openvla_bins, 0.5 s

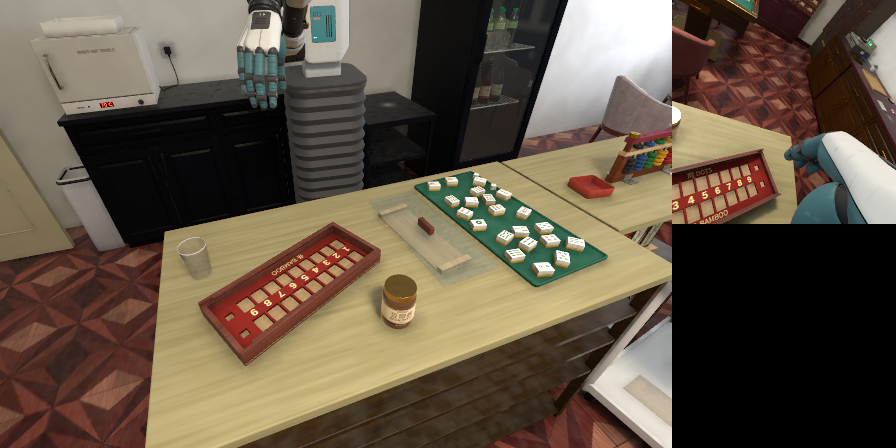R -117 -259 658, 4 80 59, -8 59 -80, 96, tips 15 -12 123, 21 106 124, 4 106 125, -13 107 122, -28 104 102. Base. Camera 611, -3 -80 -60

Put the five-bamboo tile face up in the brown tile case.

132 124 128 129 125 129 255 128 128 128 128 128 128 128 128 128 128 128 128 128 128 128 128 128 128
